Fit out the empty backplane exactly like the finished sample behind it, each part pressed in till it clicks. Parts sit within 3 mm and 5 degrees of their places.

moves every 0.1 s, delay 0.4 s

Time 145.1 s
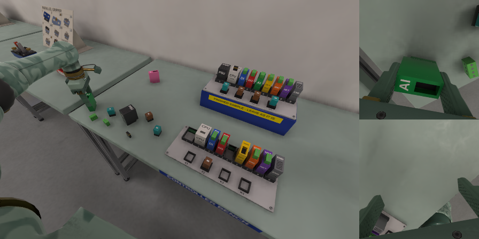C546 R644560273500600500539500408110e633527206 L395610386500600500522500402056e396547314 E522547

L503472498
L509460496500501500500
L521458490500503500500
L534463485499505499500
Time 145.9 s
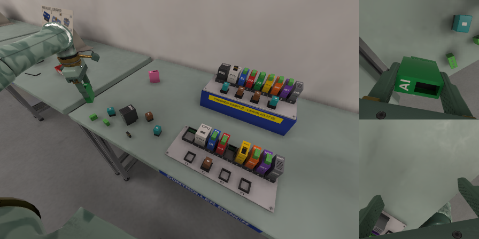C547 R644560273500600500539500408110e633527206 L401593383499600501519501402056e392542312 E522547

L552495477499508499500
L552496477499508499500e508495507
L552496477499507499500
L553496477500507499500
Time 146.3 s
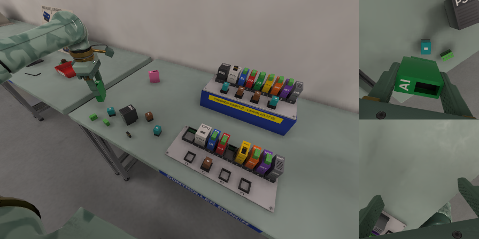C547 R644560273500600500539500408110e633527206 L421586375499600500509501400056e390539310 E522547

L552497477500508500500
L552496477499508500500
L552496477499507499500
L552496477500507499500
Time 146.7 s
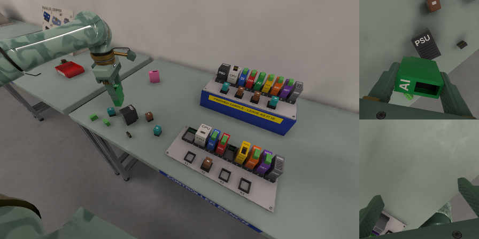C547 R644561274500600500539500408110e633527206 L443585366500600500499500400056e393538313 E522547

L551497477500508499500
L551496478500508500500
L551496478500507500500
L552496477500507499500
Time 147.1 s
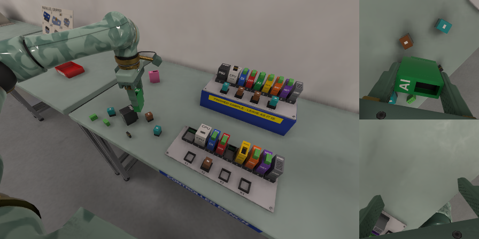C547 R644561274500600500539500408110e633527206 L465584356500600500488500401056e401537319 E522547

L551496477499507499500
L551496477499507499500
L551496477500508499500
L551496478501507499500
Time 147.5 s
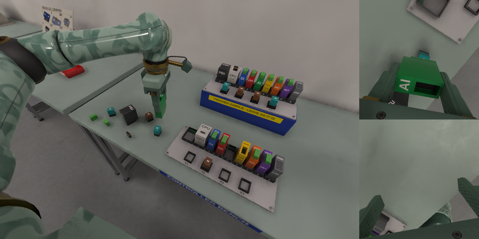C547 R644561274500600500539500408110e633527206 L487582347499600500477500403056e416535326 E522547

L550496478500507500500
L550497478500507500500
L551497478500508499500
L551498478500507499500
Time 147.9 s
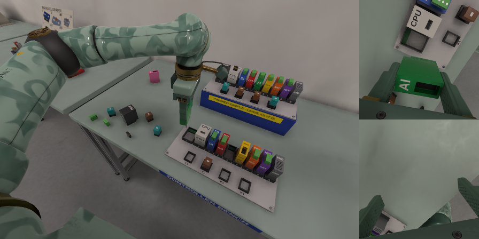C547 R644561274500600500539500408110e633527206 L508581337500600500466500406056e434532330 E522547

L549500478500507499500
L544503481501507499500
L530506487
L514508494500502499500
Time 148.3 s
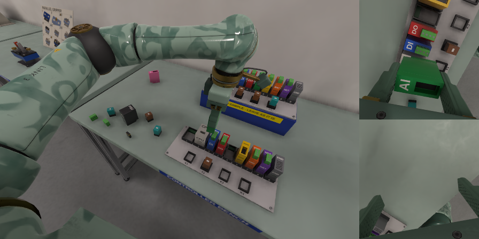C547 R644561274500600500539500408110e633527206 L530580328499600499456499410056e455530330 E522547

L503505498
L500501500
hold
hold
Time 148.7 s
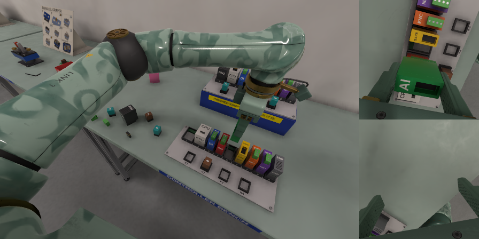C546 R644561274500600500539500408110e633527206 L546582321499600500450500413056e473531325 E522547

L499504498501500501500
L499510497
L500520497
L500528499
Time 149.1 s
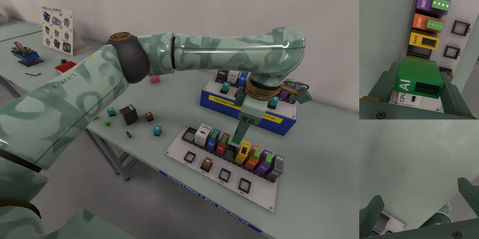C547 R644561274500600500539500408110e633527206 L546583321500600500449500414056e474532325 E522547

L499533500
L499532500
L499524499
L500514499
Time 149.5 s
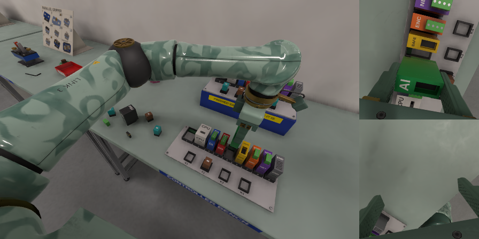C547 R644561274500600500539500408110e633527206 L546589320499600500449500414056e475535325 E522547

L500506499
hold
hold
L499499500
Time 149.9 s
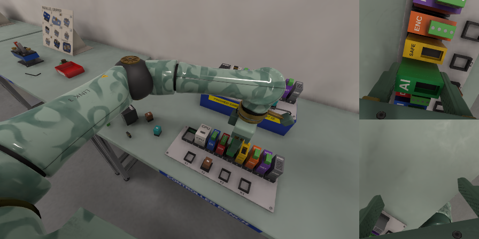C547 R644561274500600500539500408110e633527206 L546601320499600500449500414056e475543325 E522547

hold
hold
hold
L499499500
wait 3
L500501499
L500504498501501501500
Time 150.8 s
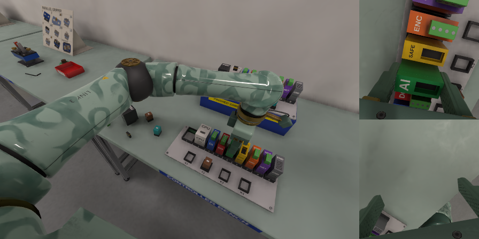C547 R644561274500600500539500408110e633527206 L546602321499600500449500414056e474545325 E522547

L500507499
L500509499
L499510500
L499511500
L499512499
L499511499
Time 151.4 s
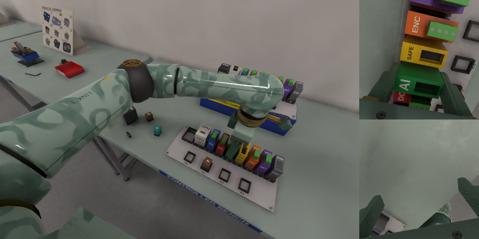C547 R644561274500600500539500408110e633527206 L546604320498600501449500414056e475545324 E522547

hold
hold
L499506499499500500500
hold
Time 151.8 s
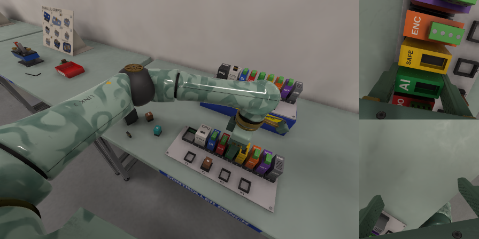C546 R644561274500600500539500408110e633527206 L546607321498600502449501414056e475548324 E522547

hold
L499502499
L499498499
L499497499
hold
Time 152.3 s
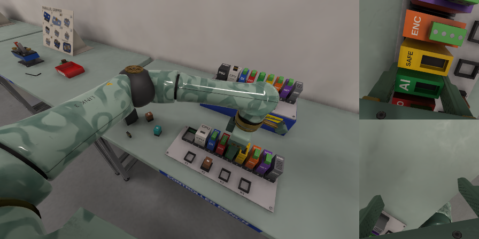C546 R644561274500600500539500408110e633527206 L546608321498600501449500414056e475548324 E522547

hold
L500497499500500500512
hold
hold
hold
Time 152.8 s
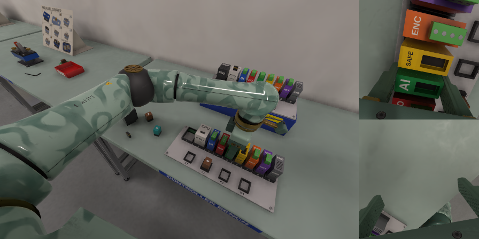C547 R644561273500600500539500408110e633527206 L546608320499600501449500414056e474548324 E522547

L499497500
L499491500
L500481500
L500470500
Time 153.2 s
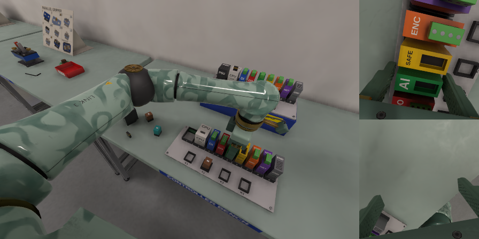C546 R644561274500600500539500408110e633527206 L546607320499600501448500414068e475548324 E522547

L491467501
L476469504500502500500
L461478508500503500500
L451488510499504500500e453496513
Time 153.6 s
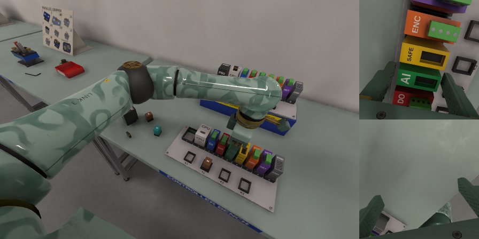C547 R644561274500600500539500408110e633527206 L546603320499600501449500414068e475545324 E522547

L447496512499504500506e448503511
L447501513499505501500e448505507
L447503515500505501500e448506503
L447504516500504501500
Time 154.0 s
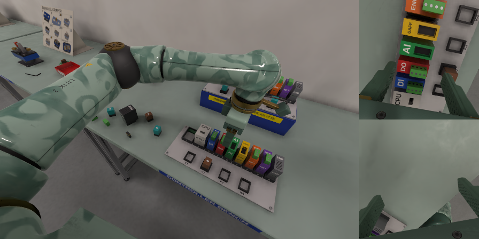C547 R644561274499600500539500408110e633527206 L537591322499600502447501415068e466537328 E522547

L447505517499504500504
L448505519499504500500
L449505520500505501500
L450504521500505501500
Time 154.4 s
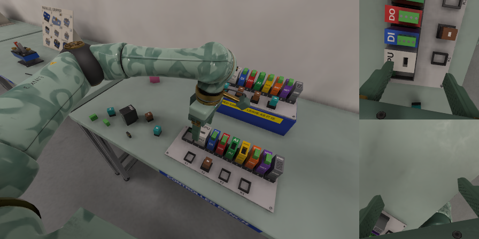C547 R644561274499600500539500408110e633527206 L516591327500600501441501419074e443539331 E522547

L451504523500504501500
L451504525500504501500
L452505526500504500500
L453504527500504500500
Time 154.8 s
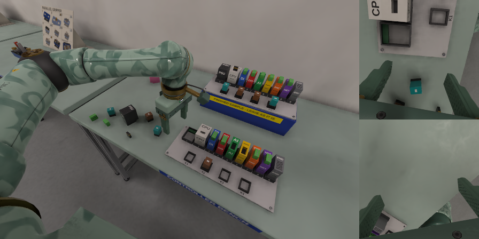C547 R644561274500600500539500408110e633527206 L494593335500600501436501423078e422542328 E522547

L454504528500504500500
L455504529500505501500
L456505530500504501500
L460505529500504500500
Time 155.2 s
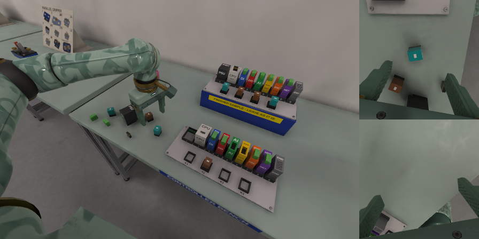C547 R644561274500600500539500408110e633527206 L474594346500600500431500427078e406544321 E522547

L469505523500503500500
L482506513
L493506505
L499503501
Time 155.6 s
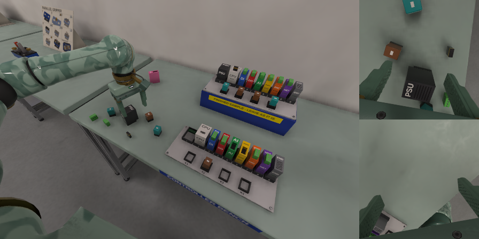C547 R644561274500600500539500408110e633527206 L455596358500600500427500432078e397545315 E522547

L500500500501500500500
hold
hold
hold
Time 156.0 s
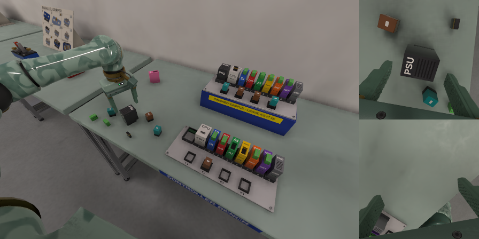C547 R644561274500600500539500408110e633527206 L446599365500600499425500434078e395547314 E522547

hold
L501500499
hold
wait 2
L500506499
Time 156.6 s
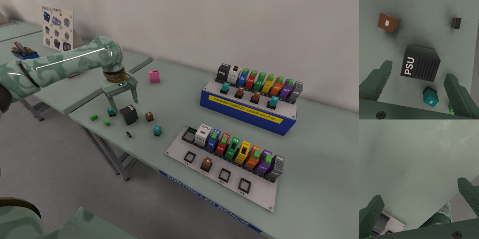C547 R644561274500600500539500408110e633527206 L446599365500600500425500434078e395547314 E522547

L500513498
L500520498
L500523499
L500519500
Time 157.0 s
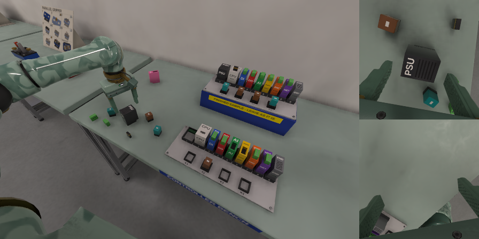C547 R644561274500600500539500408110e633527206 L446599365500600500425500434078e395547314 E522547

L500512500500501500460
L499506499500500500460
L500502499500500500460
L500501499500500500490
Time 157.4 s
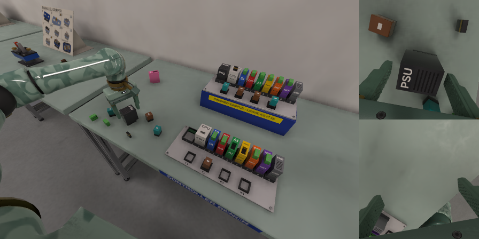C547 R644561274500600500539500408110e633527206 L446608364500600500425500434078e395550313 E522547

L500501500500500500490
L500501500500500500490
hold
L499496500
L499488500
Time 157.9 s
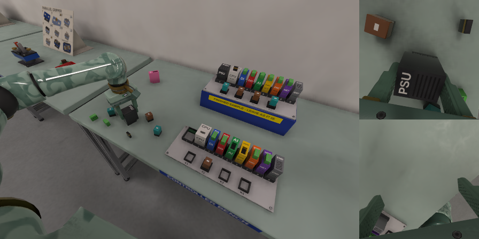C547 R644561274500600500539500408110e633527206 L446610365500600500425500434056e395551313 E522547

L500475500
L503465498
L514459495500498500500
L526461491500496500500
L539471487500495500500
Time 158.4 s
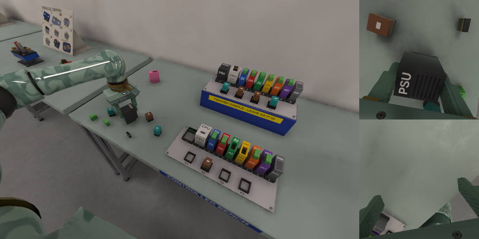C547 R644561274500600500539500408110e633527206 L446607364500600500425500434056e395550313 E522547

L546481483499494500500
L549488482499493500500
L550492482500493500500
L551495482500493500500
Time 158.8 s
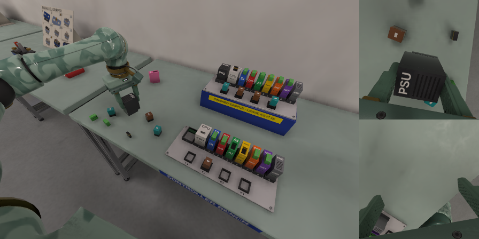C547 R644561274500600500539500408110e633527206 L453592362500600501427501431056e397545315 E522547

L551497481500493500500
L550498481500493499500
L550501481500493499500
L549505481500493499500
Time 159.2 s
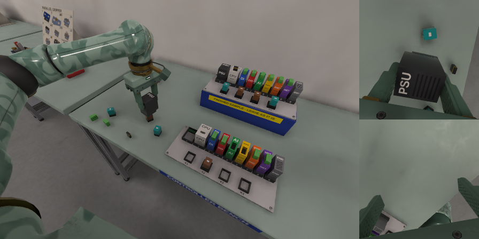C547 R644561274500600500539500408110e633527206 L474587355500600500434500425056e408542322 E522547

L547511482500494500500
L540520485500495500500
L531527489500496499500
L516525494
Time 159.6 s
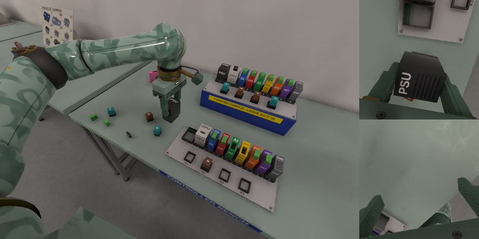C547 R644561274500600500539500408110e633527206 L496588347500600500443500418056e424540329 E522547

L505517497
L500508499
hold
hold
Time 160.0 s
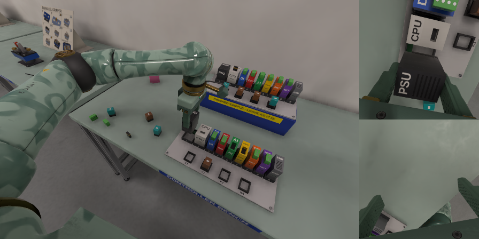C547 R644561274500600500539500408110e633527206 L511597341500600499449499414056e439543331 E522547

L499499500
hold
hold
L499499500
hold
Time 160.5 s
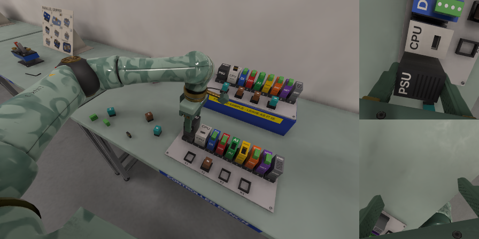C547 R644561274500600500539500408110e633527206 L512600341500600500449500414056e440546331 E522547

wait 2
L499502498501499500500
L499505498
L499507498
L499507499
L499507499
L500508500
